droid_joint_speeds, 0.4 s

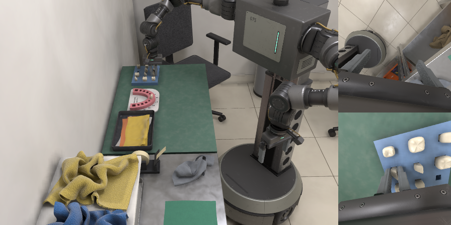R joints 88 83 -124 95 -54 -3 -131, 330 -613 40, 0 0 -100, 79 -61 0, 16. L joints 101 52 -119 132 -70 -8 -111, 379 328 148, 0 -1 -100, 99 -14 0, 108. Torso joints 758. Base. Camera 1190 850 1096, -42 -65 -63, -82 58 -5

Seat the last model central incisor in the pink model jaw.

[0.05, 0.03, 0.04, 0.03, -0.08, -0.01, 0.00, 1.00, 0.00, 0.00, 0.00, 0.00, 0.00, 0.00, 0.00, 0.02, 0.000, 0.000, 0.000, 0.000]
